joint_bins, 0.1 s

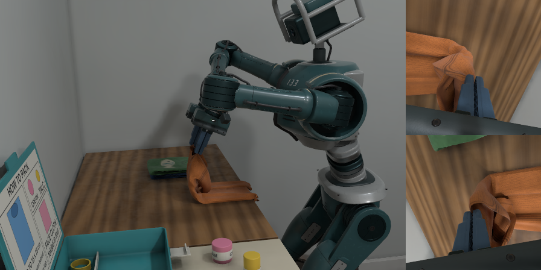R joints 116 37 -111 126 79 -70 -6, 420 -104 172, 40 5 -92, -91 -12 -40, 2. L joints 102 15 -96 116 76 -90 18, 404 5 174, 41 5 -91, 90 11 41, 2. Torso joints 361. Base. Camera 407 1426 579, -1 -97 -24, -100 2 -3

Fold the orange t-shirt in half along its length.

128 128 128 129 128 128 128 0 128 128 128 129 128 128 129 0 128 128 128 128
